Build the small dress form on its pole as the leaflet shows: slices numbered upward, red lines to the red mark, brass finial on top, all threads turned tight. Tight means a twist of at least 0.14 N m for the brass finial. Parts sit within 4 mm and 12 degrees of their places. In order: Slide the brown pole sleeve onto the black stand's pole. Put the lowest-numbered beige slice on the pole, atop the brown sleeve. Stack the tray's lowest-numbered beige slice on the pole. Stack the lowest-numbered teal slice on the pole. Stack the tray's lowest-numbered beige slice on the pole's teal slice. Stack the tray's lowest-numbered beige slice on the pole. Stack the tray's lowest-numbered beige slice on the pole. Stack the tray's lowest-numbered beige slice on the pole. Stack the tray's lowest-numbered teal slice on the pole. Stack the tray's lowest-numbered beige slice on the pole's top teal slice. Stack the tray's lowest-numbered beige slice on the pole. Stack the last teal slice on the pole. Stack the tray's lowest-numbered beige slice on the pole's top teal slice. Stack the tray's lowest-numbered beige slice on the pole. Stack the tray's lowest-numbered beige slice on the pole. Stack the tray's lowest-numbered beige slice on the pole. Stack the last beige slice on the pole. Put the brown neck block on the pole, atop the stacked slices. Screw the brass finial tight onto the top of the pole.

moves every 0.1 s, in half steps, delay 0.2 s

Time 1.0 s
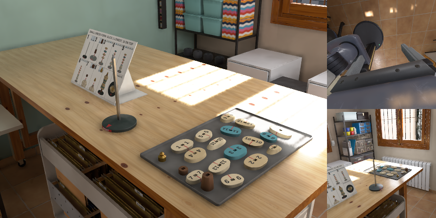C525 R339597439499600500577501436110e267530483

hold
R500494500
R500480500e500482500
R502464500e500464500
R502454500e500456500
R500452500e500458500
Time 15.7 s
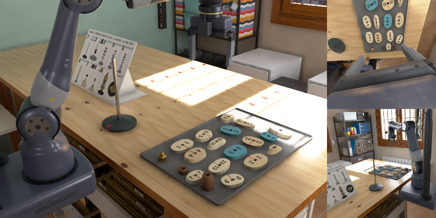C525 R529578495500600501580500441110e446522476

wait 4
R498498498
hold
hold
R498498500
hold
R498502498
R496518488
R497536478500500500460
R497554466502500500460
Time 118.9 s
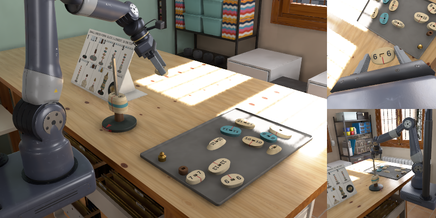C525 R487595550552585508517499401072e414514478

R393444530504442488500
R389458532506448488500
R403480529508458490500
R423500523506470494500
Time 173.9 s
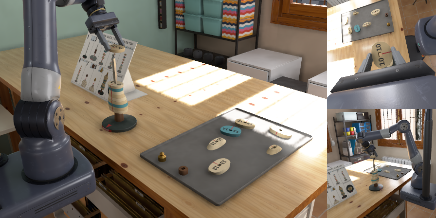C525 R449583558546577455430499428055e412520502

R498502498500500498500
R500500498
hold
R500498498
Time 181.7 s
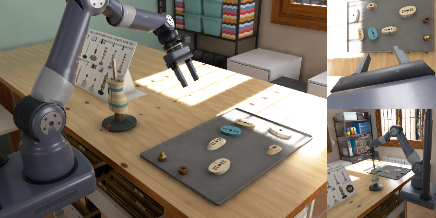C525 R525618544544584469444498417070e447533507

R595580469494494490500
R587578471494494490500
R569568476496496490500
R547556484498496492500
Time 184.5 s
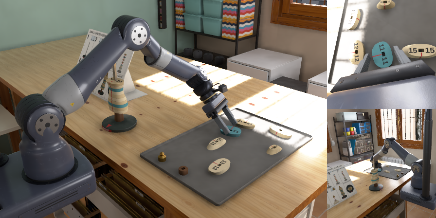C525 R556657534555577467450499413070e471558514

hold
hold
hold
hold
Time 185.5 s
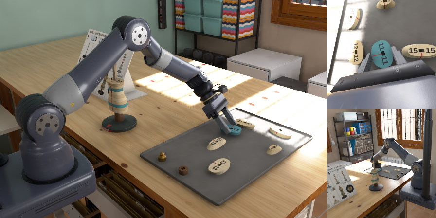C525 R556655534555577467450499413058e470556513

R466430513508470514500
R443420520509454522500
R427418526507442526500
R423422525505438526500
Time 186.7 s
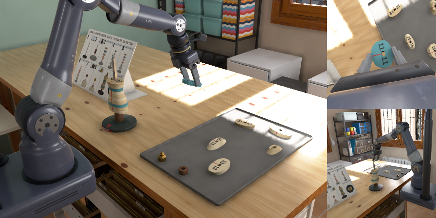C525 R513608550522595521570499429058e437521490

R403436523504418500500
R399436521512418498500
R397436515516418499500
R394438510520420503500
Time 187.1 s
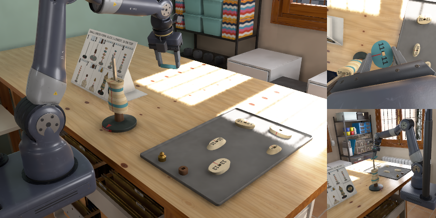C525 R494596555508595532597500476058e425516483

R386438508522420505500
R382452506524426509500
R380470506526432513500
R396492507522444515500
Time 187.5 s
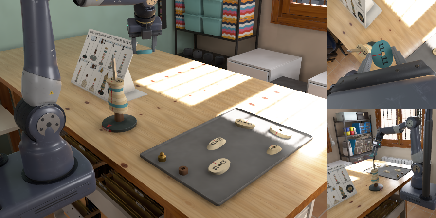C525 R470583557484588544594500535058e417514476

R420508507516458515500
R446516506510474510500
R466516505506484506500
R482510503504490504500
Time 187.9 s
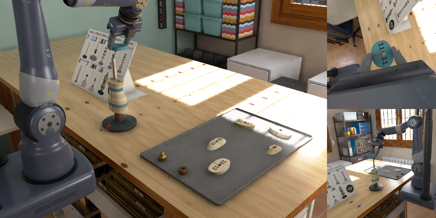C525 R449582559457578545574501568058e415514475

R492506502
R496502498
hold
hold
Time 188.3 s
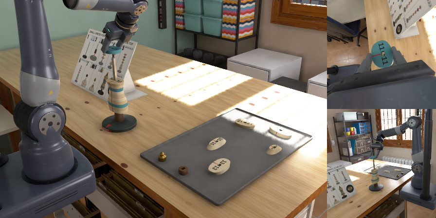C525 R446584560454577545570501571058e416514476

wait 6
R502500498
hold
hold
hold
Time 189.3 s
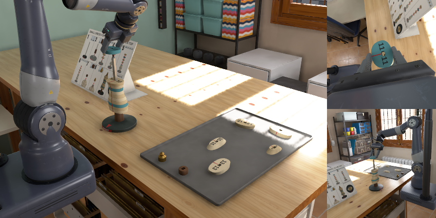C525 R446584560454577545570501571058e416514476

R500502498
R500506498
R500508498
R500510498
R500510498
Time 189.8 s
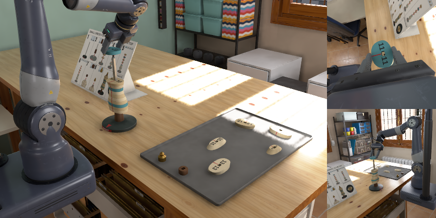C525 R446585560454577545571501571058e416514476

R500510498
R500510498
R500510498
R500510498
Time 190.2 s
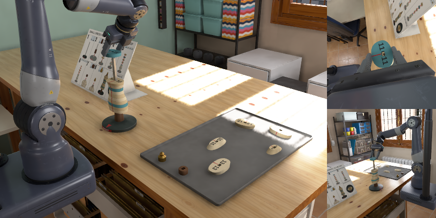C525 R446587560454577545570501571058e416514477

R500510498
R500510500
R500510500
R500510498
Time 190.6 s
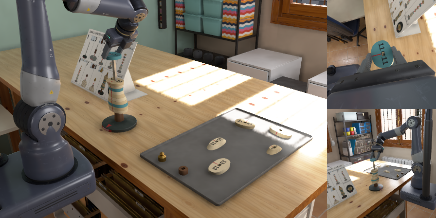C525 R446590560454577545571501571058e417514477

hold
hold
hold
R500516498
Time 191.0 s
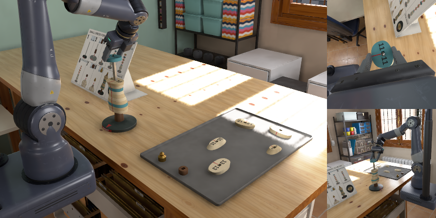C525 R446591560454577545571501571058e417514478

R500536498
R498552498
R498560498
R498560498500498500500
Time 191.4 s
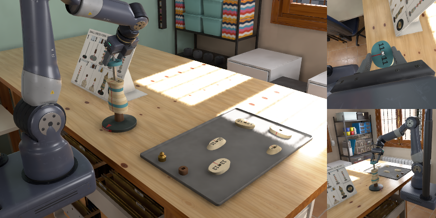C525 R446598560454577545571501571058e419515480

R498552498
R498538498
R498524498
R498512498
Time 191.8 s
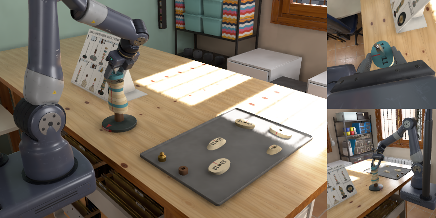C525 R446610559454577544570501571058e424516484

R498504498
R498502498
hold
hold
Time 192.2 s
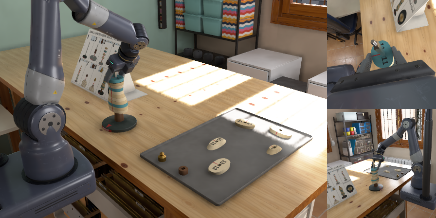C525 R446611559454577544570501571058e424517485

R498500498500500500515
hold
hold
hold
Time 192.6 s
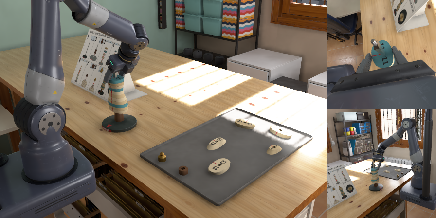C525 R446612559454577544570501571070e424517485

R502498498
R504490496
R508482490
R517476481
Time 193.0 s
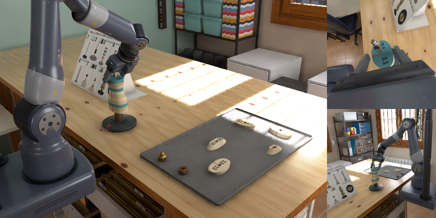C525 R446611559454577544570501571073e424516484

R529476475498502500500
R553486478492516494500
R579498485486534488500
R604506491480550485500
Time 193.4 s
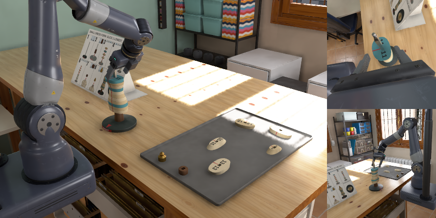C525 R456607555460580545576501565073e424516482

R620512494474562485500
R626516496470572489500
R626518498472578491500
R622520500474580495500
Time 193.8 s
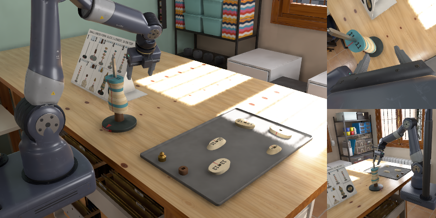C525 R482610554489591540598502521073e427517483

R618520500478580499500
R616522500484580501500
R614522502490582502500
R610524502494582500500
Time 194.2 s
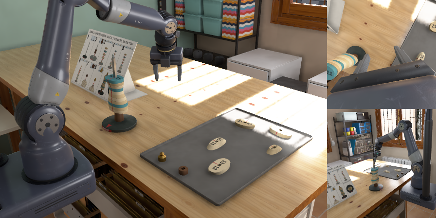C525 R508614554509596525593501462073e439522491

R608524502498584500500
R608526504502584496500
R608528504504584492500
R608530506504582486500
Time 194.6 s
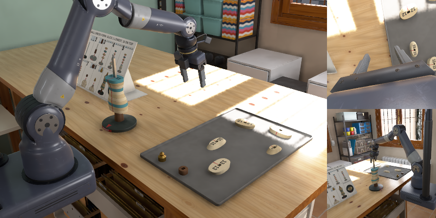C525 R529619555521597515559500419073e452531499

R606534506505580482500
R604538501503578476500
R606544494501580472500
R599554481497574468500
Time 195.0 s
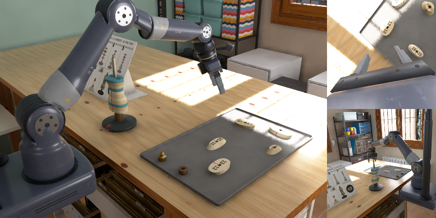C525 R552627555538592499502498400073e464546508

R589566469491570468500
R561566472489554474500
R533560479491538480500
R512544488494524486500
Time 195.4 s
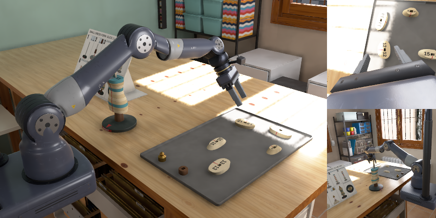C525 R571640550550582472453498412073e476571518

R504534494496514492500
R500518498496508494500
R498510498
hold
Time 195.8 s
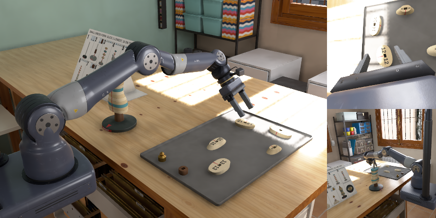C525 R573648549551577462442499419073e478581521

hold
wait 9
R498516498
R498534498500502500500
R498540498
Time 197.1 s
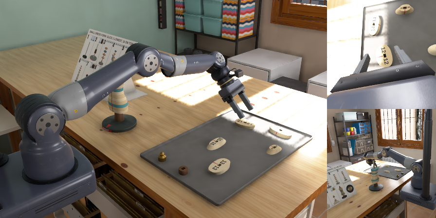C525 R573649549552577462441499419073e478582521

R500536498
R500526498
R498514498500500500482
R498506500
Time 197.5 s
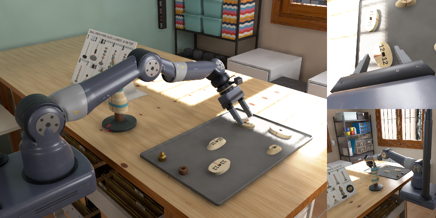C525 R573657549551577461441499419073e479587522

hold
hold
R498494498
R498486498
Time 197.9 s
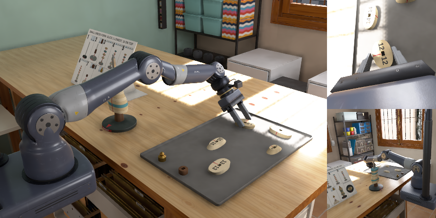C525 R573659549551577461441499419058e479588522

R500474498
R500462498
R498450498502498502500
R490434504506486508500
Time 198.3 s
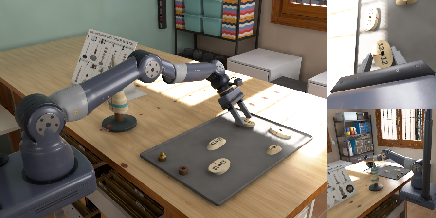C525 R573655549551577461441499419057e478585522

R480422511510470514500
R453414520513454524500
R427410530513442530500
R407410531509434532500
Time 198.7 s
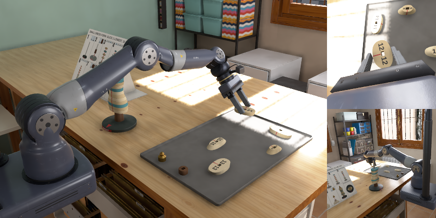C525 R570640551550582473454499411057e474565516

R399422527505428534500
R393428522501422532500
R389432516497418528500
R386434512493416522500
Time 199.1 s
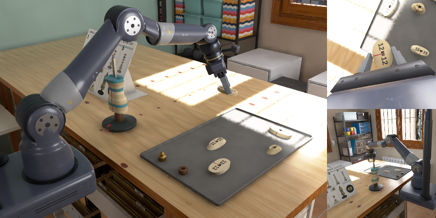C525 R550622557534594500505499400057e462543507

R386434510493416516500
R386436506496416510500
R384438502498414506500
R382438500502414500500
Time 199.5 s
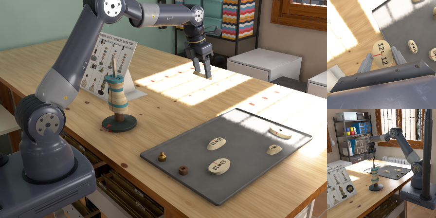C525 R522606560515598514569500428057e449530500

R378438498508412496500
R378438496514414496500
R376440494520416499500
R374446494524420503500
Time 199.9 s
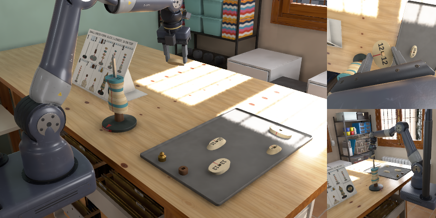C525 R496592560504596526599500485057e432519489

R372450494528422507500
R370458498532426511500
R370470500532432515500
R390492500525446517500
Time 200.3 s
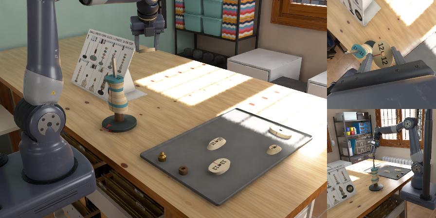C525 R469582559480589542591500542057e419515478

R414508501517460517500
R442514502512474512500
R462514501508484508500
R480510499504490506500
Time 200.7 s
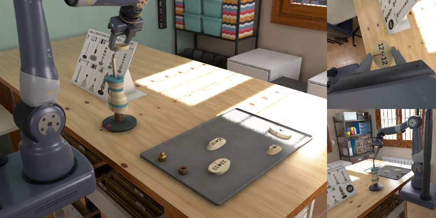C525 R450582560459580545575501567057e415514476

R492506500
hold
R498500498
hold
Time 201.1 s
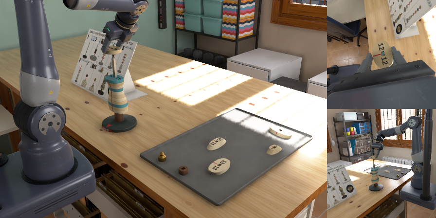C525 R446584560454577544570501571057e416514476

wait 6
R502504498
R502508498
R502510498
R502510498
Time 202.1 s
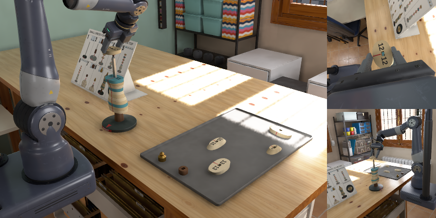C525 R446585560454577544570501571057e416514476

R500510498
R500510498
R500510498
R500512500
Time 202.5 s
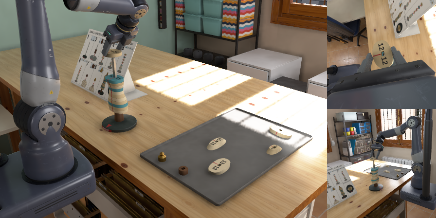C525 R446587560454577544570501571057e417514477

R500512500
R500510498
R500510498
R500510498
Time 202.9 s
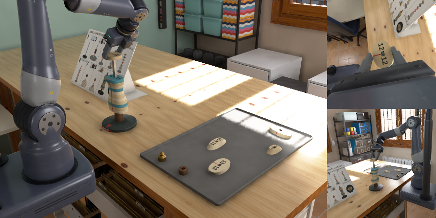C525 R446589560454577544570501571057e417514478

R500506498
hold
hold
R500512498
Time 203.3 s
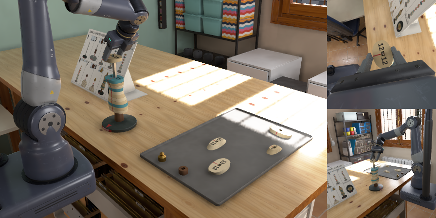C525 R446591560454577544570501571057e418514478

R500526498
R500538498
R500544498
R500550498
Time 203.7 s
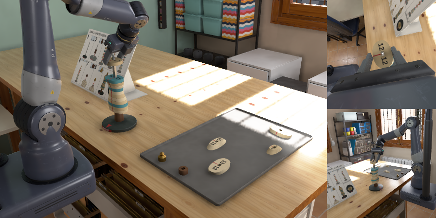C525 R446598560454577544570501571057e419515479

R500550498
R500538498
R500522498
R500510498
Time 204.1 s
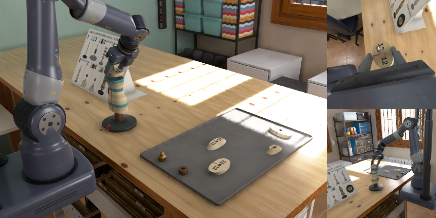C525 R446607560454577544570501571057e423516483

R500506498
hold
hold
R500502498500500500515
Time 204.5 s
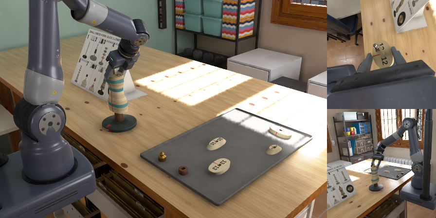C525 R446608560454577544570501571057e423516484

hold
hold
hold
hold
hold
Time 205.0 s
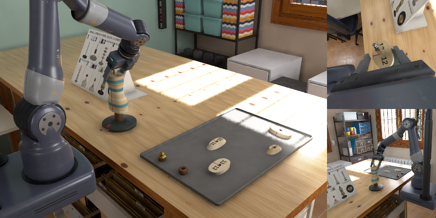C525 R446609560454577544570502571072e424516484

R500494498
R504484494
R512476486
R523474477
R535480465498508496500
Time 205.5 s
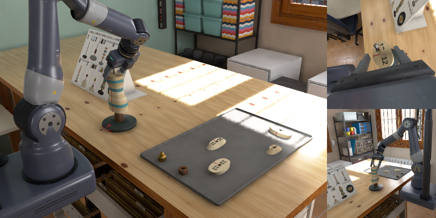C525 R447606559454577544570501571072e423516482

R552494452492526492500
R566508438484546489530
R580518429478564487500
R585524425474572487500
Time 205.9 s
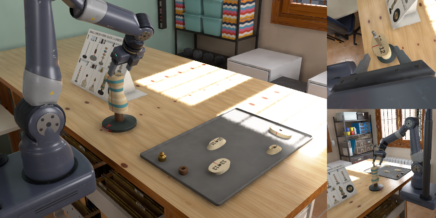C525 R459604549466582547583501556072e419514476

R584526427472576491500
R580524433472578495500
R578524435472578499500
R576526437476578503500
